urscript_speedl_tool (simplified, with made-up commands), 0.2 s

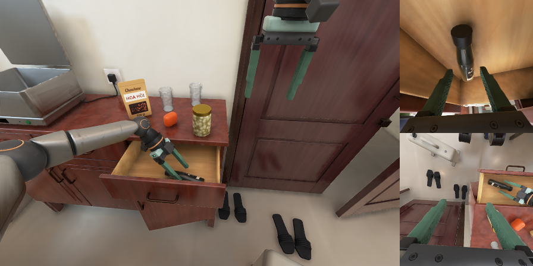R 155 154 334, 0 100 0, -99 0 12, 80. L -68 501 383, 57 80 -21, 34 0 94, 54. Camera 1284, 0 63 78, 100 0 0

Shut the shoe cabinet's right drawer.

right: speedl(in_tool([0.000, 0.000, 0.000, 0.00, 0.00, 0.00]), a=5)
right: rq_move(0)
left: speedl(in_tool([-0.119, -0.008, -0.160, -0.12, 0.31, -0.13]), a=5)
left: rq_move(82)
